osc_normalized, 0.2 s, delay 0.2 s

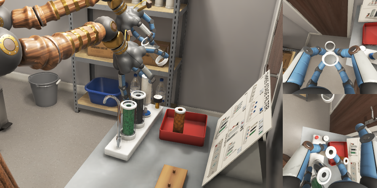R 583 282 1050, 47 44 -77, 69 -72 1, 32, tips 0 -26 178, 116 0 177, 0 25 177, -117 0 177. L 552 499 1126, 56 31 -77, 63 -76 16, 47, tips 0 34 178, 32 1 178, 0 -33 178, -36 0 178. Camera 708 -838 1564, -11 88 -46, 99 15 4

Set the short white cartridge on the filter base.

[0.002, -0.004, -0.004, 0.000, 0.000, 0.000, 0.82, 0.000, 0.000, 0.000, 0.000, 0.000, 0.000, 0.000, 0.000, 0.000, 0.000, 0.000, 0.000, 0.000, 0.000, 0.000, 0.000, 0.000, 0.000, 0.67, 0.000, 0.000, 0.000, 0.000, 0.000, 0.000, 0.000, 0.000, 0.000, 0.000, 0.000, 0.000]
